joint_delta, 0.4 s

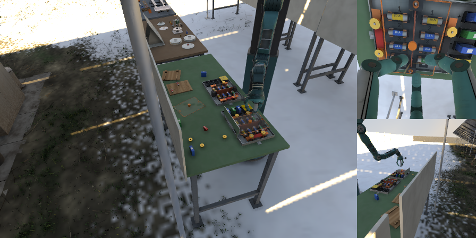R joints 1 19 92 7 -71 167, 558 1 995, 4 -2 -100, -98 -19 -3, 34, tips 0 -26 152, 22 13 152, -22 13 152. Torso joints 834. Base. Camera 1600 -21 1890, -66 -31 -69, -34 93 -9

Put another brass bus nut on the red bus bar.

R503499502503500498501t500500500i500500500m501499500 B596489360
